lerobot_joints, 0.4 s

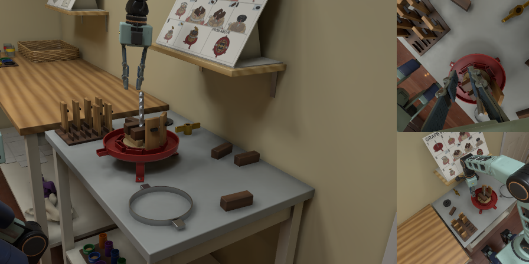R joints -12 21 -14 95 6 68 -76, 499 10 231, -7 1 -100, 95 -32 -7, 26. Torso joints 295. Base. Camera 19 -1106 550, 51 77 -37, 84 -54 5
{"j1.pos": -11.9, "j2.pos": 21.4, "j3.pos": -14.3, "j4.pos": 95.2, "j5.pos": 6.3, "j6.pos": 68.4, "j7.pos": -75.7, "grip.pos": 19, "t1.pos": 294.6, "forward.pos": 0.0, "left.pos": 0.0, "turn_left.pos": 0.0}

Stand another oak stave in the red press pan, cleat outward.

{"j1.pos": -14.8, "j2.pos": 14.8, "j3.pos": -7.4, "j4.pos": 107.1, "j5.pos": 10.4, "j6.pos": 59.9, "j7.pos": -84.2, "grip.pos": 19, "t1.pos": 294.5, "forward.pos": -0.1, "left.pos": -0.1, "turn_left.pos": 0.0}
